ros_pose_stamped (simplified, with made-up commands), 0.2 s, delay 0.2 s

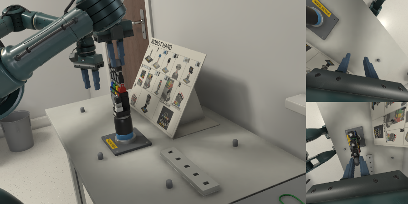R 448 -105 289, 1 0 -100, 99 -16 1, 16. L 461 152 153, 0 0 -100, -35 94 0, 40. Base. Camera -57 -1090 567, 50 79 -36, 82 -56 -10
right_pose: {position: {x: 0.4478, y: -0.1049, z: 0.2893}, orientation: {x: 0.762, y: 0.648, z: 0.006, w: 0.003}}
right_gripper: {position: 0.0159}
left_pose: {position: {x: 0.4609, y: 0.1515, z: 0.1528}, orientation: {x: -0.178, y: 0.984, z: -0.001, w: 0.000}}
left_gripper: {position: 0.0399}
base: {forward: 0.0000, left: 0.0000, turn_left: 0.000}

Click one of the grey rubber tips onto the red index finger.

right_pose: {position: {x: 0.4479, y: -0.1048, z: 0.2894}, orientation: {x: 0.762, y: 0.648, z: 0.004, w: 0.002}}
right_gripper: {position: 0.0339}
left_pose: {position: {x: 0.4606, y: 0.1513, z: 0.1532}, orientation: {x: -0.178, y: 0.984, z: -0.001, w: 0.000}}
